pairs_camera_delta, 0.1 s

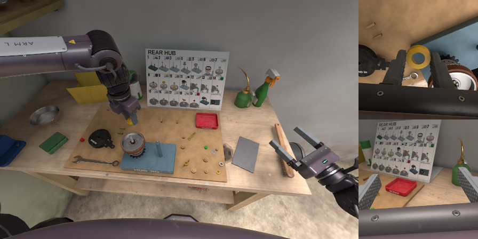R 359 58 479, -44 -70 56, 90 -34 28, 110. L -194 -2 576, 0 63 78, 83 44 -35, 34. Base. Camera 623, 0 -63 -78

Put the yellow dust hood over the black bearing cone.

R: position x=+0 y=+0 z=+0 | L: position x=+11 y=+14 z=-48 rotation rx=-0.6 ry=-8.9 rz=-10.8 grip=-5 | base forward=+0 left=+0 turn_left=+0.0
